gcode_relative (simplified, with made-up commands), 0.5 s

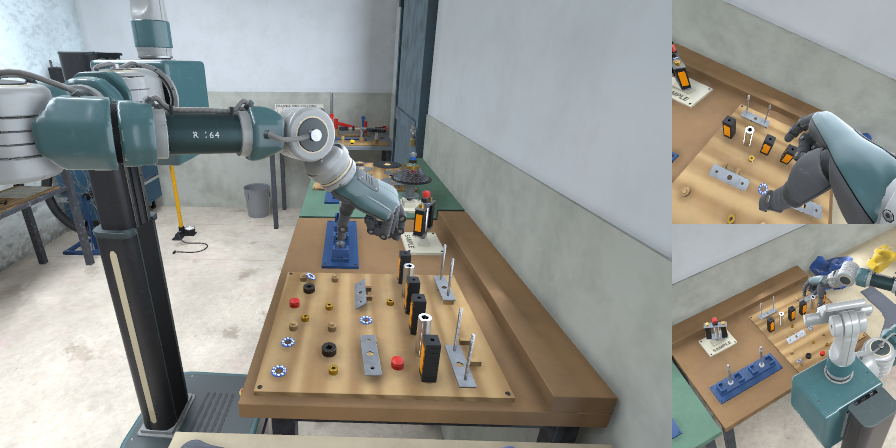R 520 -273 176, -1 31 -95, 100 5 1, 55, tips 15 -3 125, 15 89 123, 7 44 75, -10 40 66, -21 39 59. Base. Camera 498 -869 440, -6 92 -38, 100 7 1

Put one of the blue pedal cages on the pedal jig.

G91 G1 X-3.6 Y-1.2 Z-92.6 A-0.4 B0.3 C0.0 S26.9
M100 (thumb) 1.0 16.9 -17.6
M100 (index) 1.1 -12.8 -12.2
